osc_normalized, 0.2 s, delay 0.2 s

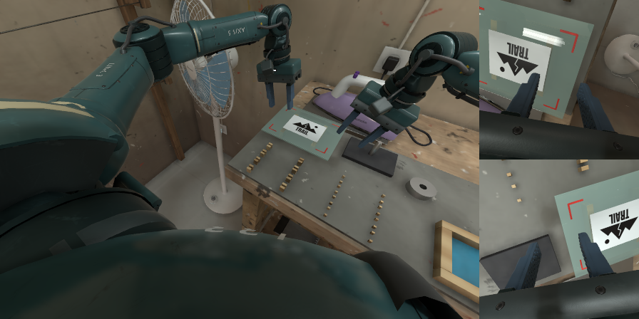R 545 24 100, 1 23 -97, 3 97 23, 51. L 572 240 93, 0 -26 -97, 0 97 -26, 50. Base. Head 36 50. Camera 92 45 430, 52 38 -77, 59 -81 0

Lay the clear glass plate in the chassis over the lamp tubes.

[0.030, 0.048, -0.008, 0.002, -0.006, 0.014, 0.08, 0.008, 0.001, -0.008, 0.000, 0.000, 0.000, 0.09, 0.000, 0.000, 0.000, 0.000, 0.000]
